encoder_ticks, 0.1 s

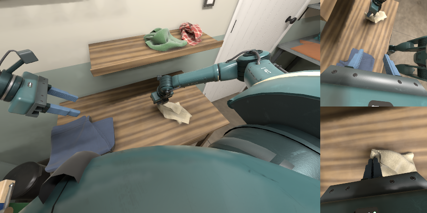R joints 68 55 -98 101 -129 56 63, 492 -276 858, 36 -2 -93, -5 -100 0, 3. L joints 78 44 -70 107 104 -74 -33, 437 69 1106, -3 -57 -82, -100 5 0, 58. Torso joints 474. Base. Head -32 52. Camera 93 -40 1396, 53 -33 -78, -52 -85 0
2823,2676,929,3198,580,2684,2768,3,2933,2551,1256,3261,3231,1205,1670,58,474,0,0,2048,1689,2634

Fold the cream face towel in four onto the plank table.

2836,2693,944,3272,581,2755,2834,2,2934,2552,1256,3261,3230,1205,1670,58,474,0,0,2048,1688,2634
